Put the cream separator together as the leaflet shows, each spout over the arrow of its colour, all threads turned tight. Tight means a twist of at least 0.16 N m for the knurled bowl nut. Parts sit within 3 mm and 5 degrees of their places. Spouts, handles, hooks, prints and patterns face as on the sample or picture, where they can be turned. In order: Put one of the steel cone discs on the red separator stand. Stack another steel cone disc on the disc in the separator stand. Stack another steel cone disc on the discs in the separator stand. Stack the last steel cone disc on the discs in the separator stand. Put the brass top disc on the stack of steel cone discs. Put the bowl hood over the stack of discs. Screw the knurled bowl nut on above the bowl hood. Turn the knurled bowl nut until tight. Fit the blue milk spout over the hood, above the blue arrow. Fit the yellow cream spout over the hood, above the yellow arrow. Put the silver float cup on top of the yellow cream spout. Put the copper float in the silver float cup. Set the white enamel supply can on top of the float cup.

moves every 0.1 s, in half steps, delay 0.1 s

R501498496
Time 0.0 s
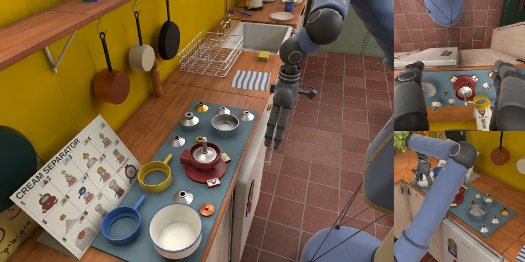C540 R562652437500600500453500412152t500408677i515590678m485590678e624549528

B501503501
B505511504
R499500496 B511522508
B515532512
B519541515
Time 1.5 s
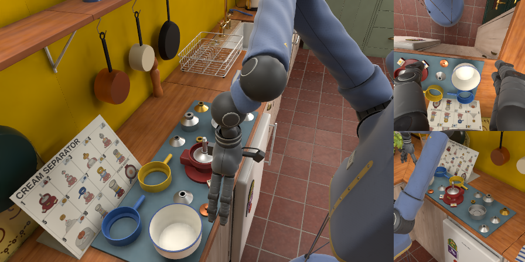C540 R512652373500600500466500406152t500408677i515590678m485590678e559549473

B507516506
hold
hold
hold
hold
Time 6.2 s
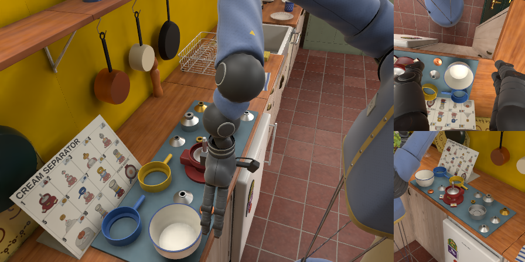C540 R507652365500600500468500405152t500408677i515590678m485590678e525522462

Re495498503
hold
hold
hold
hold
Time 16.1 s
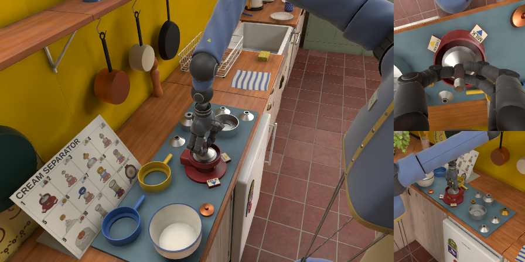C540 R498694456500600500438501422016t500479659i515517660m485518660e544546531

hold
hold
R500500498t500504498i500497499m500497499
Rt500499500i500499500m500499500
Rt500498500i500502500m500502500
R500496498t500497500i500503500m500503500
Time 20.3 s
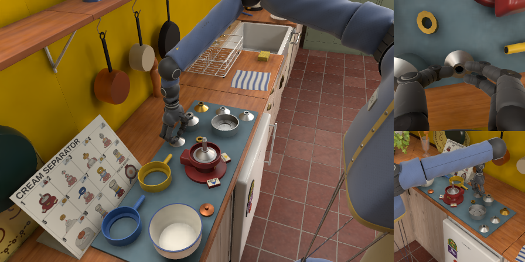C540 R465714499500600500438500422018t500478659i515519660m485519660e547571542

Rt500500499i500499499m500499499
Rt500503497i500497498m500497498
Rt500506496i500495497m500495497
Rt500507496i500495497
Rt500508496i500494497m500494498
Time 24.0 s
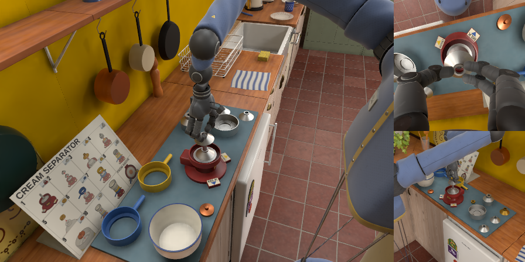C540 R497675456501600500438500422017t500478659i515517660m485517660e551545538

R501528496e493518502
R503534497e491526502
R501540496e489534503
R500546498e489534503
R500544498e489532501
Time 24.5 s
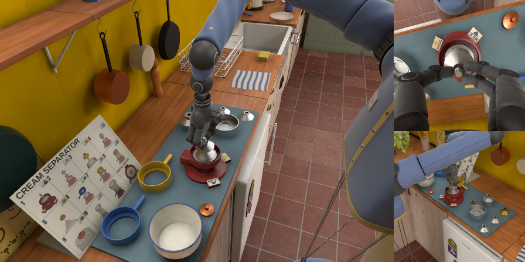C540 R497683456500600500438500422016t500478659i515517660m485517660e548551537

R503532497
R503518497
R501506496
R501500496
hold
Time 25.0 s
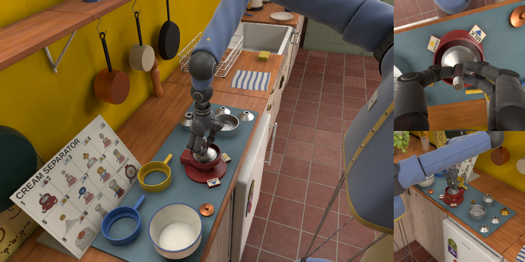C540 R497693456500600500438500422016t500478659i515517660m485517660e546556537

hold
R500498498t500504498i500497499m500497498
R500500498t500501500i500499500m500499500
Rt500498500i500502500m500502500
R501494496t500497500i500503500m500503500
R501482496t500495500i500505500m500505500
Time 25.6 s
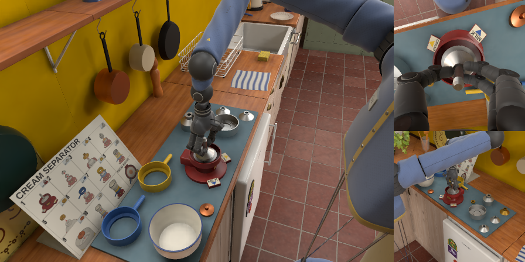C540 R497693456500600500438500422017t500478659i515517660m485517660e546556537

R503466497500500502500t500491500i500510500m500511500
R502444499i500511500m500512500e519466507
R503426503t500495500e524454504
R506418516
R511424538i500502500
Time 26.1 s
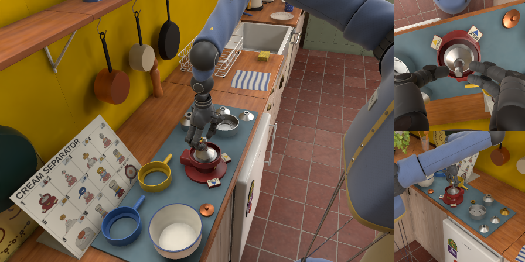C540 R497682456499600500438499422039t500468659i515529660m485530660e550549538

R520460569
R527498593e570504560
R532520603e572516561
R532520605e574520559
R530518602e574524557
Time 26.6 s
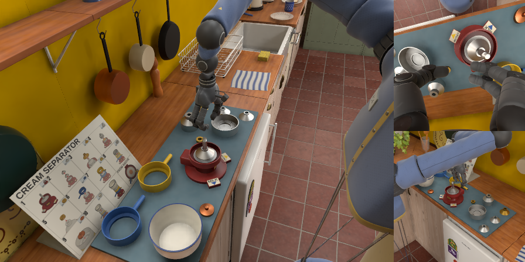C540 R503675476499600499438499422042t500467659i515531660m485531660e567545551

R529516600e575522554
R530518602
R532518603
R532518603e574524541
R530518602
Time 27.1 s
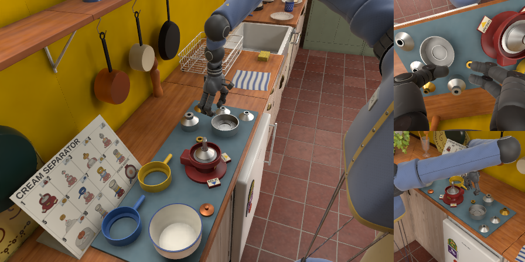C540 R511680504499600499438498421042t500467659i515531660m485531660e589552566

R528516602
R531518600e575552537
R530518602504500499500e572552534
R532522603e566542526
R528534594e553532519
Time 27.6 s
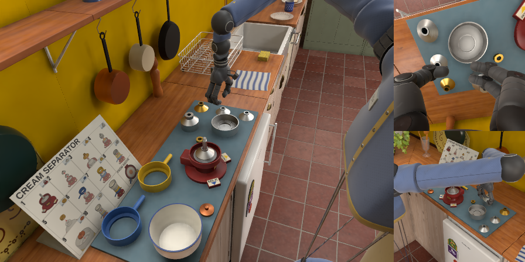C540 R519686533499600499438499421042t500467659i515531660m485531660e610561576

R525550582e541536516
R518566560e520538511
R512574536e502538507
R506564516e499542506
R503540503e499540504
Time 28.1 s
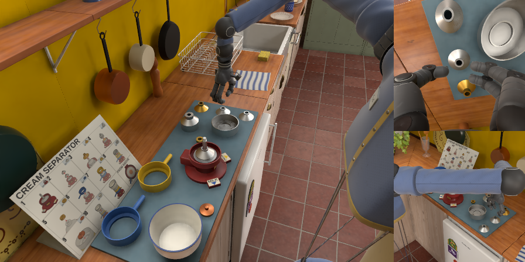C540 R524699552500600499438499421042t500467659i515531660m485531660e618570580

R503518497e501526502
Re503516503
R501496496
hold
R499500496t500506500i500496500m500495500
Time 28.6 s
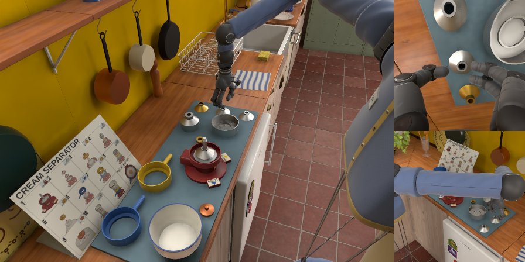C540 R525707554500600500438500422042t500467659i515531660m485531660e618575580

R495508495i500495500e496516501
R491518494t500505500i500495500m500495500e488532499
R491526494t500503500i500495500m500495500e484530498
R493524494500500500500i500495500m500495500
R497516497t500502500i500495500m500495500
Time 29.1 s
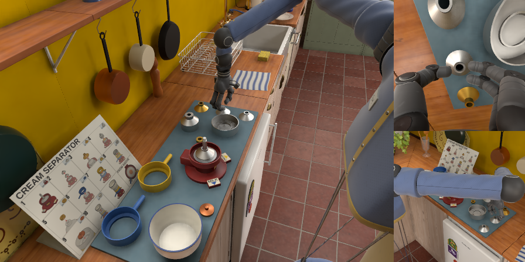C540 R523712553500600500438500422029t500473659i515525660m485525660e616580580

R501510496t500503500i500495500m500495500
R503504497t500504500i500495500m500495500
Rt500504499i500495500m500495500
Rt500504499i500495500m500495500
Rt500498499i500495500m500499499
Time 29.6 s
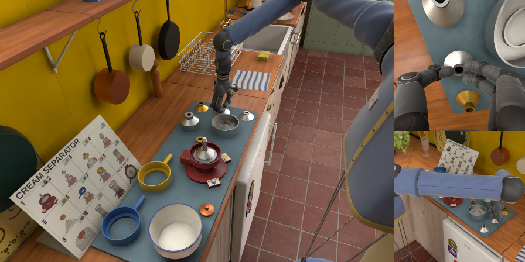C540 R522715553500600500438500422018t500478659i515518660m485518660e615581580

Rt500501498i500499499m500498498
Rt500505497i500498498m500496498
hold
Rt500506498
Rt500506498i500497499m500495498
hold
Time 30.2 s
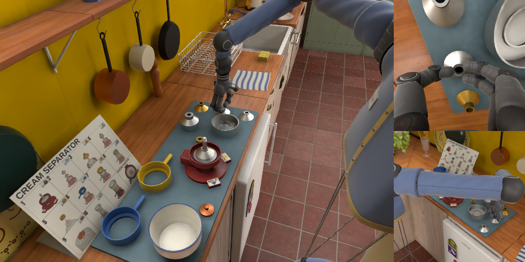C540 R522715553500600500438500422017t500478659i515516660m485517660e615581580

Rt500506497i500496498
R500486498
R501472496
R499452494m500494497
R499436487t500507497
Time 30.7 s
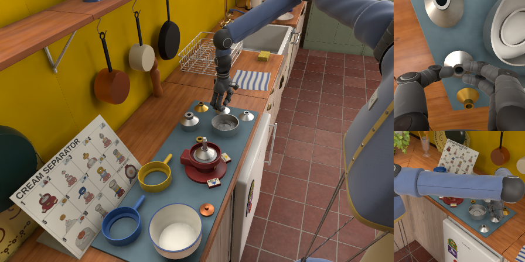C540 R522711553500600500438500422017t500478659i515516660m485517660e616580580

R495418472500500498500e499472498
R487412452i500495498m500493497e487464495
R480420431t500508496e471466491
R478438414i500495497e454470485
R476450404e445476482
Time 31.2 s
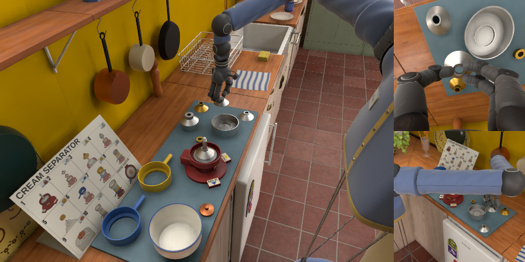C540 R519692541500600500438500422016t500478659i515516660m485517661e615572579

R475458401m500492496e443480482
R473460399e437480478
R476462397498500500500e432462469
R476462397e431444462
R475460399e435452463
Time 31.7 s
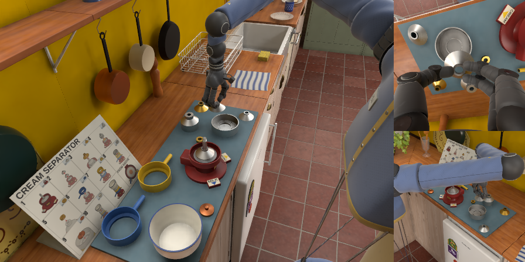C540 R512681515501600500438501422016t500478659i515516660m485517661e598564573

R475460399e435470463
R475460399e437480464
R475462399e436474459
R475462399e433446444
R475460399e436442441
